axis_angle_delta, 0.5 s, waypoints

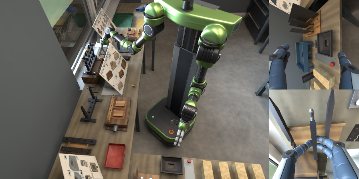R 186 -808 58, 21 17 -96, -65 76 -1, 5, tips 0 -11 144, 12 11 146, -12 11 147. L 469 358 94, 78 28 -56, -50 -27 -83, 126, tips 0 75 145, 12 -74 147, -12 -74 147. Base. Camera 942 551 1214, -40 -50 -77, -73 68 -6

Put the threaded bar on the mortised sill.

right position: -2.2 5.3 10.7; rotation: -0.83 0.26 0.50 30.8; gripper: 0.0; thumb: 0.0 3.0 -1.9; index: 0.0 -2.6 -1.4; middle: 0.0 -2.5 -1.3
left position: 0.0 0.0 0.0; rotation: -0.96 0.28 -0.07 0.1; index: 0.0 0.0 0.0; middle: 0.0 0.0 0.0
base: 0.0 0.0 0.0
